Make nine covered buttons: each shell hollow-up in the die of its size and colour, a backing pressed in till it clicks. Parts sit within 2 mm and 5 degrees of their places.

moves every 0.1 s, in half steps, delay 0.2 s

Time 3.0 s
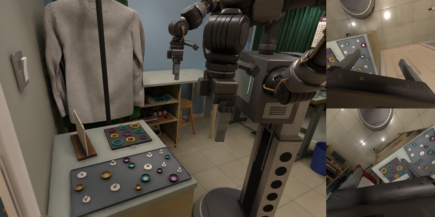C523 R517551476500600500502500400110e565460523 L532554353500600500502500400110e594474343

hold
B501500496
B503500486
B505500471
L496500505 B508500456
R497502507 B510499445
B512499434
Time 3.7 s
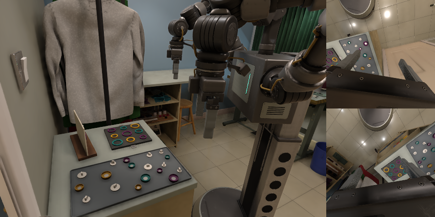C523 R516550483500600500495500400110e567460527 L522554360500600500495500400110e583474346

L497500503 B513499428
L499498502 B514499424
B514499423
B514499424
B514499428
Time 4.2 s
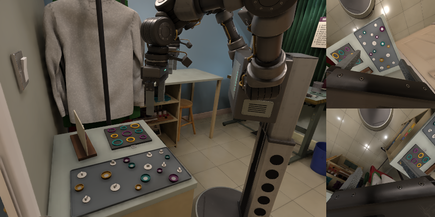C523 R515551511500600500472500404110e574460540 L493554389500600500472500404110e553474359

B512499436
B510499446
L503500497 B508499458
B505500472
R500498496 B502500487
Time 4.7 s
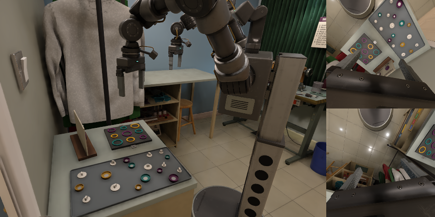C523 R522551539500600500450500414110e587460554 L470554427500600500449500414110e518474385

L502500494
hold
L501500496
hold
hold
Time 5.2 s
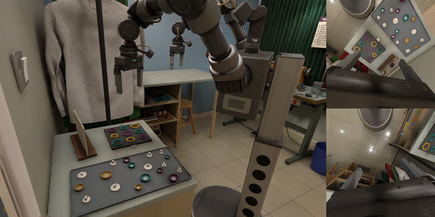C523 R523551541500600500448500415110e589460554 L469554429500600500447500415110e515474387

hold
hold
hold
hold
R500496500
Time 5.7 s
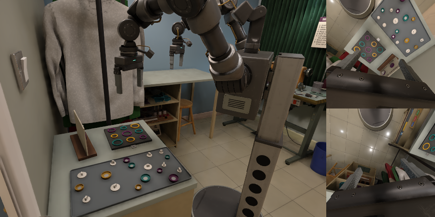C523 R523551541500600500448500415110e589460554 L469554429500600500448500415110e516474387

R500492500e500492500 Le496496499
R500486500e500486500 Le493492495
R502482501e499480502 L500502500e491490494
R502478501e500476500 Le490490494
R500474500e500472500 Le488486493
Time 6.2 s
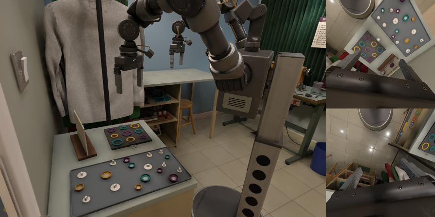C523 R523548541500600500448500415110e589459554 L469554430500600500448500415110e515473387

R500470500e498470499 Le488484493
R500466500e499466502 Le486482492
R500462500e500462500 Le483482493
R500458500e500458500 Le483480493
R500458500e500458500 Le483478493
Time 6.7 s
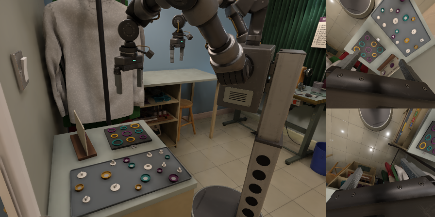C523 R523540541500600500448500415110e589449554 L469554430500600500448500415110e511469385

R500454500e500456500 Le483478495
R502454501e500456500 Le483478495
R502454501e503456499 Le483480495
R500454500e503456499 Le482480497
R500454500e501456498 Le482480497
